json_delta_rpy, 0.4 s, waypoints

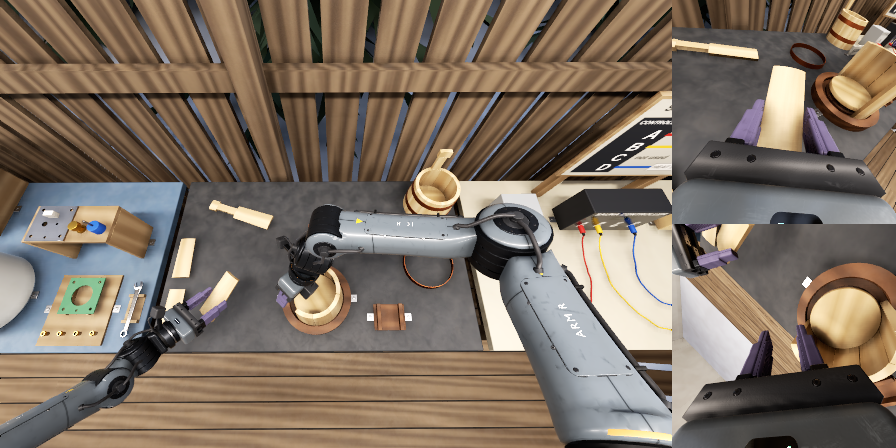R 329 123 1007, -25 38 -89, 67 -59 -44, 36. L 334 351 913, 70 -58 -42, -60 -79 10, 55. Base. Head 0 66. Camera 219 0 1708, 41 0 -91, 0 -100 0

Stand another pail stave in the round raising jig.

{"right": {"position": {"x": 38.5, "y": 31.4, "z": 14.9}, "rotation": {"roll": 12.4, "pitch": 15.6, "yaw": -18.2}}, "left": {"position": {"x": 18.4, "y": -62.0, "z": 40.1}, "rotation": {"roll": -5.7, "pitch": -11.8, "yaw": -24.7}, "grip": 0.48}, "base": {"forward": 0.0, "left": 0.1, "turn_left": 0.0}}
